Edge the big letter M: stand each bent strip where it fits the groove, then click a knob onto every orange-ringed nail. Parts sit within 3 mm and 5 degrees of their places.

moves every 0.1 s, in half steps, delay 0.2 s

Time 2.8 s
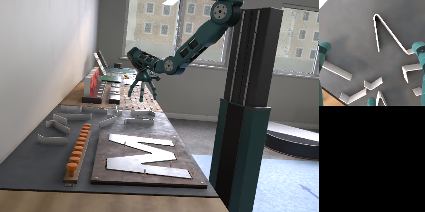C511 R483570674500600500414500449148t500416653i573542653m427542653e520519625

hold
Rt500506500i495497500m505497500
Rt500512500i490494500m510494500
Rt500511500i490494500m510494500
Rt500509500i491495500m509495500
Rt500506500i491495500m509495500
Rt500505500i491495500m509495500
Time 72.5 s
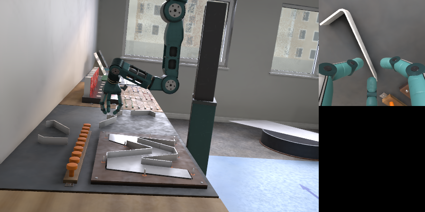C511 R445585632499600499531499405035t500474653i523513652m477513652e515542626

R499518506502502500500
hold
hold
R500510500t500503500i498499500m502499500
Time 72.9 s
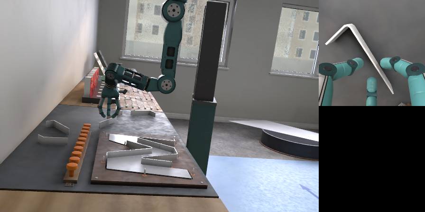C511 R444591638500600500519500402035t500474653i523513652m477513652e513542626

R500520502500502500500t500505500i497498500m504498500
R502526502t500505500
R500526500t500505500i497498500m504498500
R500520500t500505500i497498500m504498500
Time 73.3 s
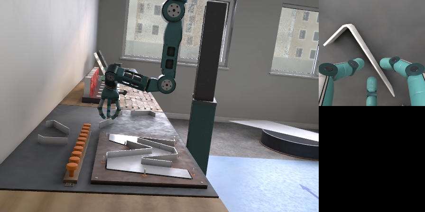C511 R444593638500600500519500402032t500477653i521512652m479512652e513542626

R500512500t500505500i497498500m504498500
Rt500505500i496498500m504498500
Rt500505500m504498500
Rt500505500i496498500m504498500
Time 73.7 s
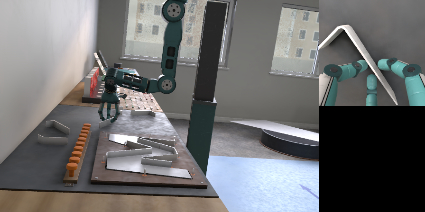C511 R444598638500600500518500402021t500483653i518510652m483510652e513542626

Rt500505500i496498500m504498500
Rt500505500i496498500m504498500
Rt500505500i496498500m504498500
Rt500505500i496498500m504498500
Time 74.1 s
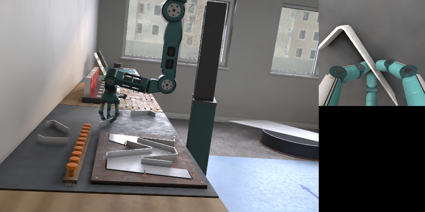C511 R444598638500600500518500402011t500489653i514508652m487507652e513542626

Ri501500500m504497500
Rt500501499m505497500
Rm505497500
Rt500516491i481489489m517490488
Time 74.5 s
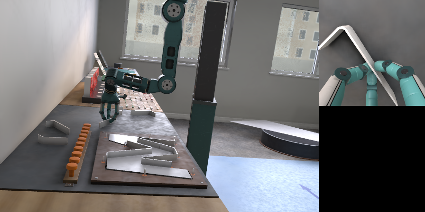C511 R444598638500600500518500402004t500493654i512507653m491505653e513542626

Rt500529481i466481474m531482471
Rt500537471i459476459m539478455
Rt500535471i461478460
Ri462478461m538478457
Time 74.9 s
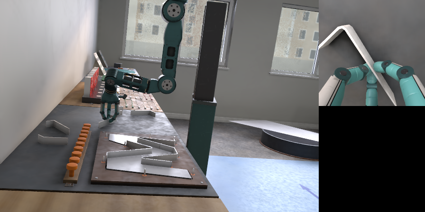C511 R444598638500600500518500402000t500495652i509505651m494503652e513542626

R500492500
R500482500
R500466500
R500454500
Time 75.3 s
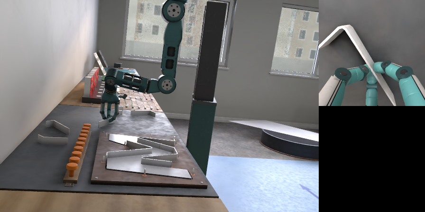C511 R444597638500600500518500402000t500495652i509505651m495503652e513542626

R500448500
R500450500
R500462500
R498476500
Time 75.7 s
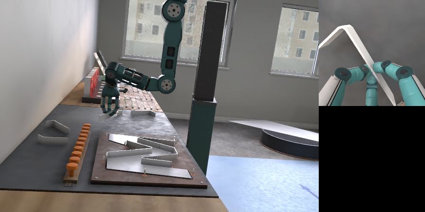C511 R444588638500600500518500402000t500495652i509505651m495503652e512542626

R498488500
hold
hold
R503500490500492500500
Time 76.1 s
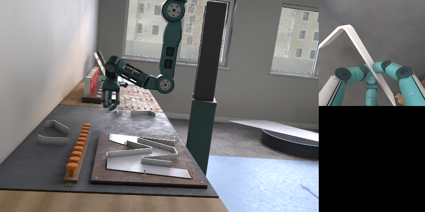C511 R444582638500600500518500402000t500495652i509505651m495503652e511542626

R507500477500482500500
R513500460500464502500
R517500441500448502500
R527500424500434502500
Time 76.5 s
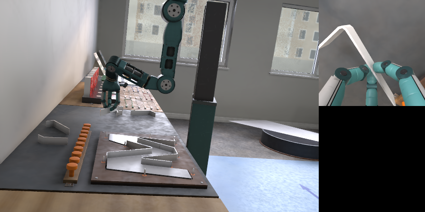C511 R445582636500600500524500403000t500495652i509505651m495503652e512542626

R534500415500426502500
R540500413498420500500
R542500414498418500500
R546500416498418502500
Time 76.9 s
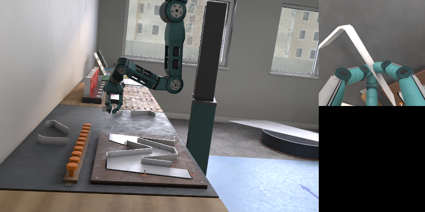C511 R450582621498600501565502424000t500495652i509505651m495503652e522541630

R550500417498418502500
R555502421496418500500
R555502425496420500500
R556500431496422500500
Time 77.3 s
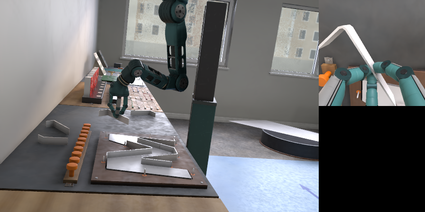C511 R460582602497600500597503475000t500495652i509505651m495503652e528539640

R553500437496428500500
R543510452498444498500
R530520468498460498500
R516522484498478498500
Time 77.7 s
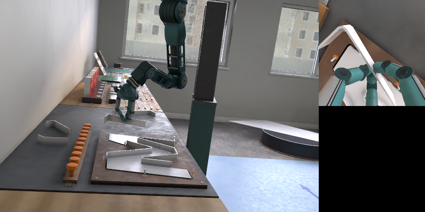C511 R471582588497600497595504532000t500495652i509505651m495503652e527537648

R507518493498490500500
R502512498
hold
hold
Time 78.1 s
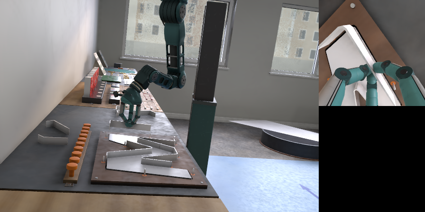C511 R476587583498600496587503550000t500495652i509505651m495503652e526537650

hold
R498500502
R499504504500502498500
R498512502
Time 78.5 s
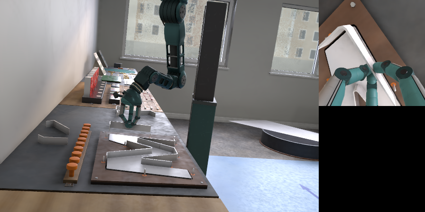C511 R476587583498600496587504550000t500495652i509505651m495503652e526537650

R500520500500500500500
R500524500
R500526502
R498520500
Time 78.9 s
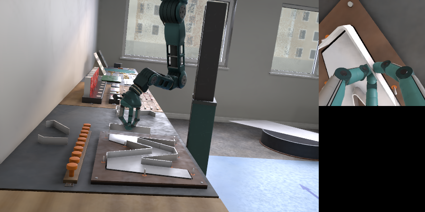C511 R475590583499600496587503550000t500495652i509505651m495503652e526537650

R500512500
R502506498
R503504496
R503502496
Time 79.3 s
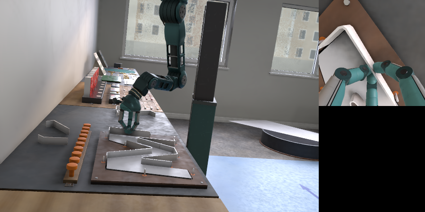C511 R475594583499600496587503549000t500495652i509505651m495503652e527537650

R502502498
R502504500
R500506502
R500506502
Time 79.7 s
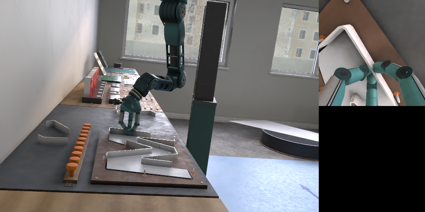C511 R476595583499600496587503549000t500495652i509505651m495503652e526537650

R500508504
Ri462478462
hold
hold
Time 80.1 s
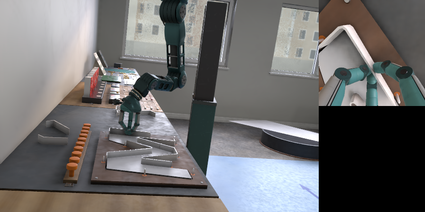C511 R476595583498600495587504550000t500495652i509505651m495503652e526537650

R500500502
R500490502
R500476502
R500464502
R500464500
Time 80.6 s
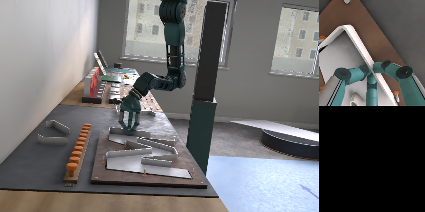C511 R476593583499600496587503550000t500495652i509505651m495503652e526537650

R500472500
R500484500
hold
hold
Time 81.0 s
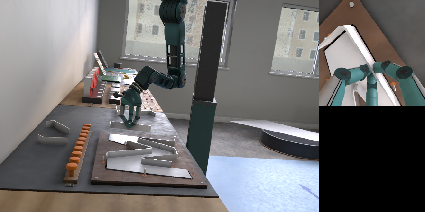C511 R476587583499600496587503549000t500495652i509505651m495503652e526537650

hold
R498504500
R496508500498498500500
R496516500
R500522502498500500500
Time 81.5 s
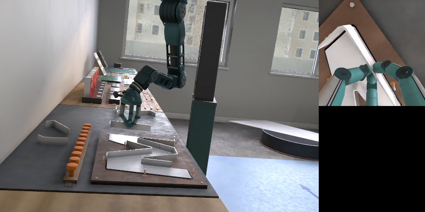C511 R476587583499600496587503550000t500495652i509505651m495503652e526537650

R500526502
R500526500
R500520500
R500512500
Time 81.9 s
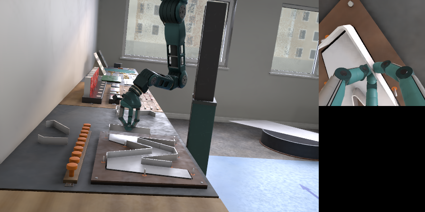C511 R475591583499600494586504550000t500495652i509505651m495503652e527537651

R502506498
R503502496
R503502496
R502504500
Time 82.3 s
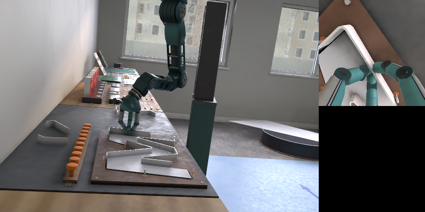C511 R475594583499600494586504550000t500495652i509505651m495503652e527537651

R500504500
R500504502
R498506502
R498506502
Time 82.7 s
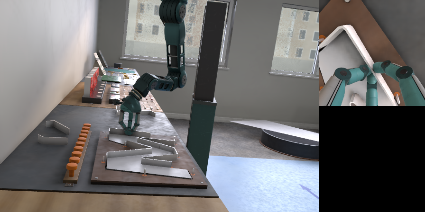C511 R476595583498600494586504550000t500495652i509505651m495503652e527537651

hold
hold
hold
Rt500519488i478487484m522487482
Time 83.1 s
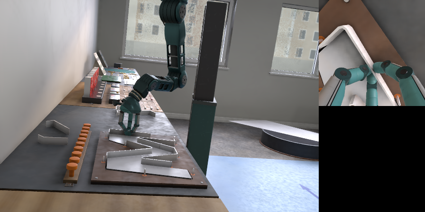C511 R475596583499600494586504550000t500495652i509505651m495503652e527537651

Rt500501500i499500500m501500500
Rt500499500i501500500m499500500
Rt500499500i501500500m499500500
Rt500498499i500500499m499500499
Rt500498499i501500499m499501499
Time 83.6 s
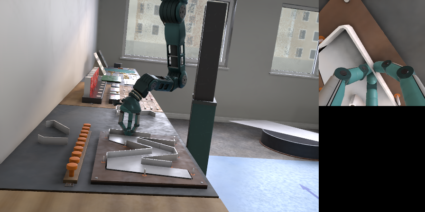C511 R476596583498600494586504550002t500493653i511506652m493504653e527537651

Rt500489500i507504500m493504500
Rt500481499i515508500m486508500
Rt500482500i515509501m485508500
Rt500491500i508505501m490505500
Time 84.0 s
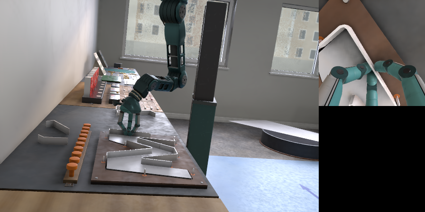C511 R475596583499600494586504550008t500489652i513508651m490506652e527537651

Ri501501501
Ri497498500
hold
Ri498499500
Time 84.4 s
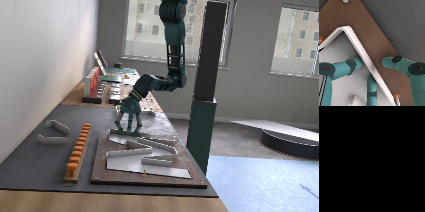C511 R475596583499600494586504550038t500473652i526515652m477513652e527537651

hold
hold
R500488500
R496472500500502500500
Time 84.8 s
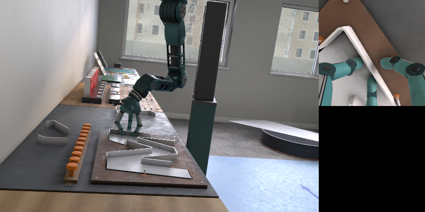C511 R475596583498600494586504550036t500473652i523513652m477513652e527537651

R482454504500510500500
R465446508502522500500
R440458519502538500500
R417478530502552500500
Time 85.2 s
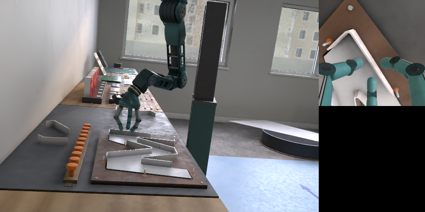C511 R473589584498600494589504545036t500473652i523513652m477513652e527537650

R403492546502562500500
R397498561502566500500
R400500575502566500500
R408500586502566500500
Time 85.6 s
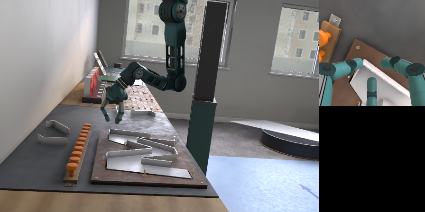C511 R455584591497600496600503507036t500473652i523513652m477513652e525540638

R417500595502564500500
R424500604504562500500
R435500611504560500500
R446500615502560500500
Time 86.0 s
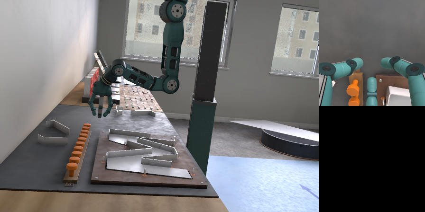C511 R436584610497600498592502460036t500473652i523513652m477513652e516542627

R457500622502558500500
R465500627502556500500
R478502630502556500500
R488502630502554500500
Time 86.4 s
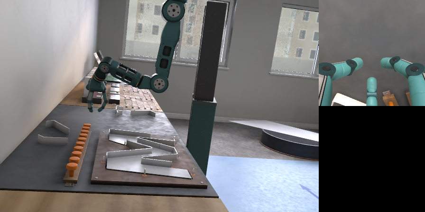C511 R425584636497600499566501425036t500473652i523513652m477513652e504542625

R498500631502552500500
R508500632502552498500
R520500631502552498500
R530500629502550498500
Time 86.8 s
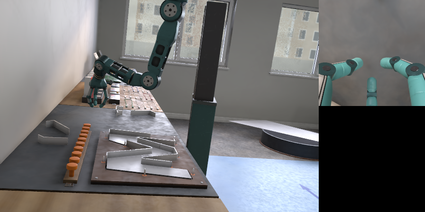C511 R423584664498600500532501405036t500473652i523513652m477513652e494540630

R540500626502550498500
R547502623502548500500
R555502616502546500500
R558502608500544498500
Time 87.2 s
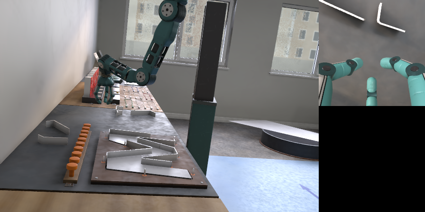C511 R430584691499600500495500400036t500473652i523513652m477513652e486537639

R551514586500536498500
R542528561502526500500
R526534535502514500500
R512530515502506500500
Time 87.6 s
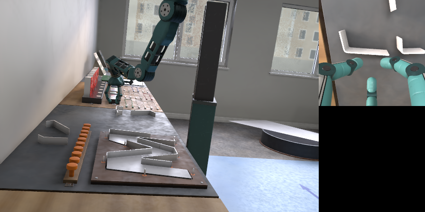C511 R442586712500600499466499406036t500473652i523513652m477513652e484534650

R502516504
hold
hold
R500510500t500502500i498499500m502499500
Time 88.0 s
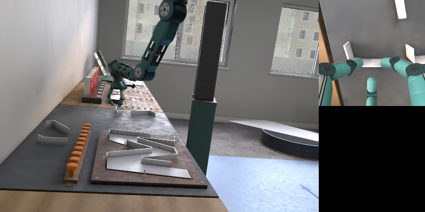C511 R444591716499600500461500408036t500473652i523513652m477513652e484533653

R502520500500502498500t500504500i496498500m504498500
R502526498t500504500i496498500
R498526498500500500500t500504500i496498500m504498500
R498520500t500504500i496498500m504498500
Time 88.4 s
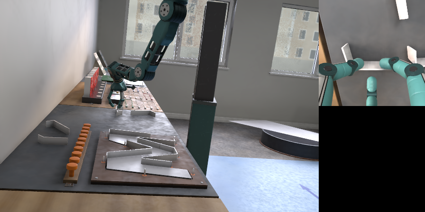C511 R444594716500600500461500408031t500476652i521512652m479512652e484533653

R500512500t500504500i496498500m504498500
Rt500504500i496498500m504498500
Rt500504500i496497500m504498500
R500500500t500504500i496497500m504498500
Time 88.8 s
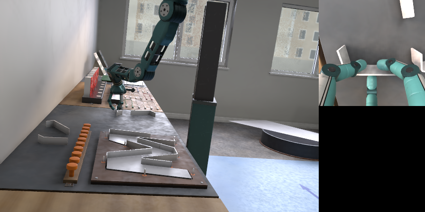C511 R444598716500600500461500408021t500481652i516509652m483510652e484533653

Rt500504500i496497500m504498500
Rt500504500i495497500m504498500
Rt500504500i495497500m504498500
Rt500504500i495497500m504498500
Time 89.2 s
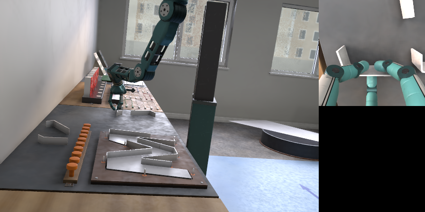C511 R444598716500600500461500408011t500486652i512507653m488507652e484533653

Rt500504501i495497500m502499500
Rt500504500i500500499m500500499
Rt500505500m500500499
Rt500507496i489494494m511494495
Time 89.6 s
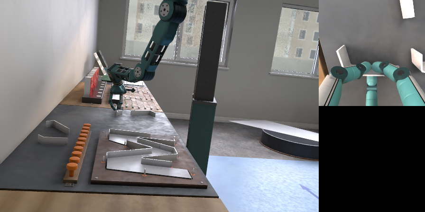C511 R444598716500600500461500408004t500490653i508504654m489506653e484533653

Rt500519487i472484480m527484481
Rt500530476i461477462m539477463
Rt500533473i460477455m541476457
R500498500t500532474i460477456
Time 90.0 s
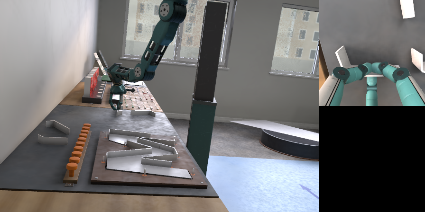C511 R444598716500600500461500408000t500493651i505503652m491505652e484533653

R500492500m540477458
R500482500t500531475
R500468500
R500454500
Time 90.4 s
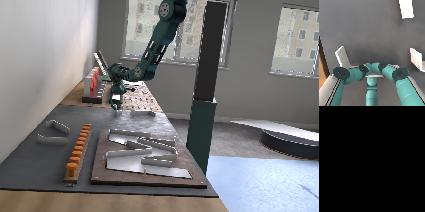C511 R444597716500600500461500408000t500494651i505503652m491505652e484533653

R500448500
R500448500
R500462500
R500476500
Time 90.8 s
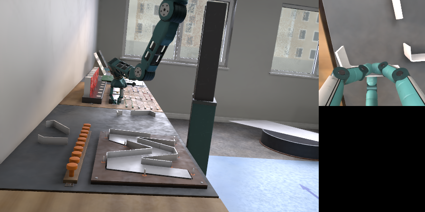C511 R444587716500600500461500408000t500494651i505503652m491505652e484533652

R500488500
hold
hold
hold
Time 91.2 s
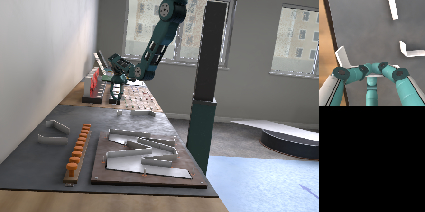C511 R444582716500600500461500408000t500494651i505503652m491505652e484533653

R491500491499502504500
R477500479499504508500
R454500457498508516500
R436498437497510523500
R424494419495514529500
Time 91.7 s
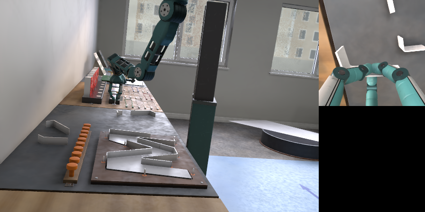C511 R441582712496600500459498409000t500494651i505503652m491505652e484533652

R418490407492516533500
R419486399490518533500
R425484394488518532500
R434484389484518530500
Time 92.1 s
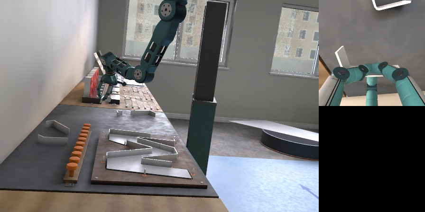C511 R423581694474597498451485414000t500494651i505503652m491505652e483535645

R443488382481518528500
R453490379479520525500
R463490376479520523500
R472490374476520521500
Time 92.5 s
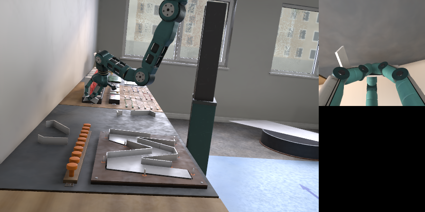C511 R409577670453588493445464424000t500494651i505503652m491505652e485537637

R482490371474520517500
R494492372473520513500
R504492373473522513500
R517492375471522510500
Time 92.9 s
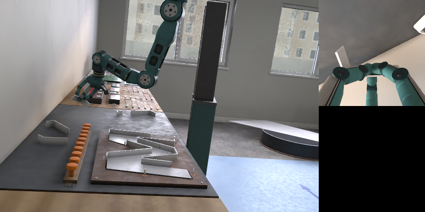C511 R403575642440579487441445441000t500494651i505503652m491505652e489539630

R527494376471522508500
R538494381470522504500
R548496385470522500500
R561498392471524497500
